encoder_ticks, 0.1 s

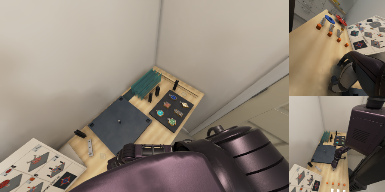R joints 2 17 -70 105 27 -58 -34, 153 113 849, 0 0 -100, -15 99 0, 19, tips 14 17 91, 14 60 91, 5 37 57, -8 34 51, -18 34 46. Torso joints 847. Base. Camera 115 -24 1554, 50 -17 -85, -33 -95 0
2066,2238,1257,3243,2356,1391,1661,19,14,17,91,14,60,91,5,37,57,-8,34,51,-18,34,46,847,0,0,2048

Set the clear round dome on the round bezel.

2067,2239,1258,3259,2353,1377,1668,4,15,26,88,15,51,88,5,37,55,-8,34,49,-18,34,44,847,0,0,2048
